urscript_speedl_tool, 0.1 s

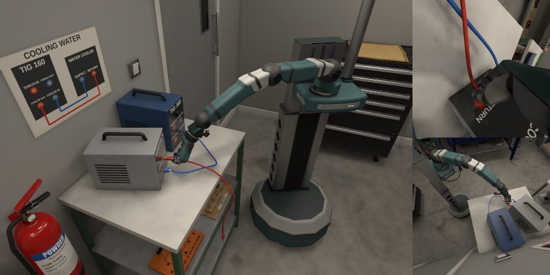R -174 801 934, -72 61 34, -5 43 -90, 0, tips 20 40 123, 20 52 123, 7 45 63. Base. Camera 1725, -2 59 81, 100 3 0

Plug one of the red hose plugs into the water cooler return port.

speedl(in_tool([0.036, 0.000, -0.037, 0.00, 0.00, 0.00]), a=5)
rq_move(255)
set_thumb([0.000, 0.000, 0.000])
set_index([0.000, 0.000, 0.000])
set_middle([0.000, 0.000, 0.000])
set_base([0.000, 0.000, 0.00])
